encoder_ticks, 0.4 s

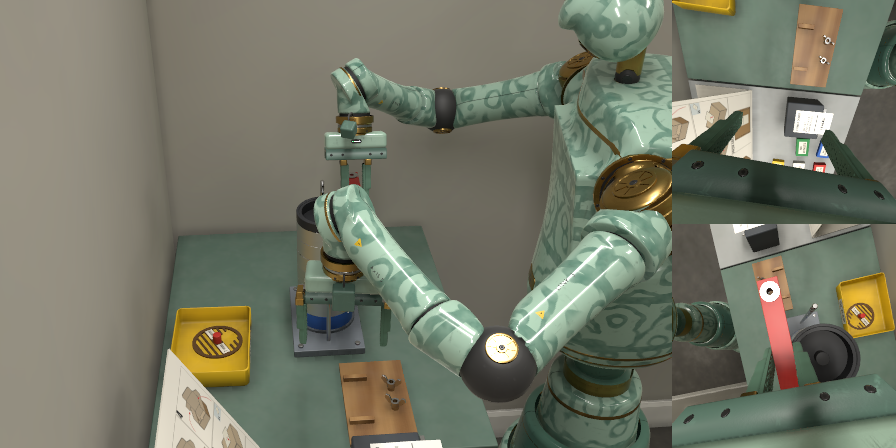R joints 68 25 -49 96 127 -130 7, 477 -85 307, -6 34 -94, 98 19 0, 25. L joints 65 48 -52 106 127 -139 15, 463 272 268, 0 0 -100, -100 -7 0, 110. Torso joints 372. Base. Camera 372 1229 1043, 9 -85 -52, -99 -11 1
2823,2335,1490,3144,3495,566,2130,25,2785,2596,1457,3252,3490,470,2222,110,372,0,0,2048

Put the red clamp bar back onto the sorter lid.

2853,2334,1501,3064,3510,547,2075,15,2785,2597,1458,3252,3491,470,2222,110,372,0,0,2048
